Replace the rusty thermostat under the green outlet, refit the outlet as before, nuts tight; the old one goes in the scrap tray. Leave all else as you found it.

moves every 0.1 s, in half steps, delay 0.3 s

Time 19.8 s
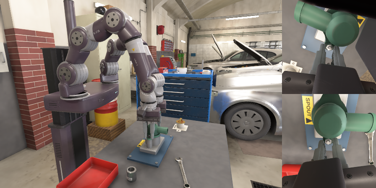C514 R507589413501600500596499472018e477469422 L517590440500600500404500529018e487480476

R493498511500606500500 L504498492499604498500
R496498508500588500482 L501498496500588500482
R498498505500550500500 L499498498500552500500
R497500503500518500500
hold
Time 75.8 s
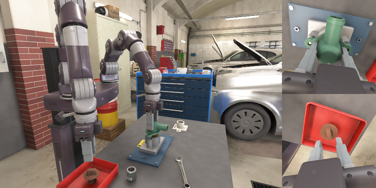C514 R455583372500600500507500400032e443462395 L512584427500600500458500409051e483481472

L498504501
L498502501
hold
hold
L497500503500500500515
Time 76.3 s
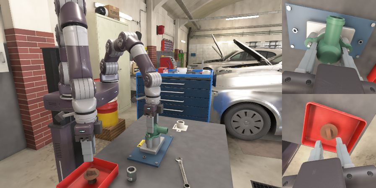C514 R455583372500600500507500400032e443462395 L512587427500600500458500409051e483483471

hold
L499500503
hold
R512498510500490500513 L499484504
R534498524500472500500 L500456506
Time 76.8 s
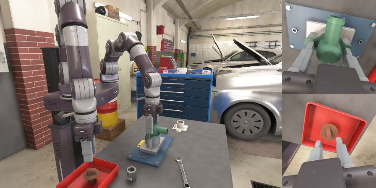C514 R455583372500600500507500400032e443462395 L511587427500600501458501409066e483483471

R557498539499450498500 L506444521498506501478
R573498550499428498500 L512448547498516501500
R577498553499414498500 L523466577500530500500
R573498550500408500500 L532492601502546499500
R568500546502408499500 L531524599502552499500
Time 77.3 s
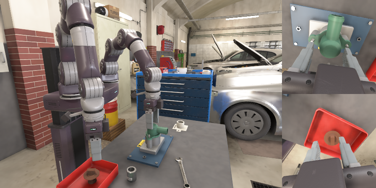C514 R463584376500600500527500404045e448462398 L512580428500600500457500410058e482478474

R567500544501408497500 L523554575500550500500
R567500544501408497500 L512572547500544500500
R567498544501408497500 L506582523502534499500
R567504544501410497500 L501566508501522497500
R568514546502414499500 L497530503
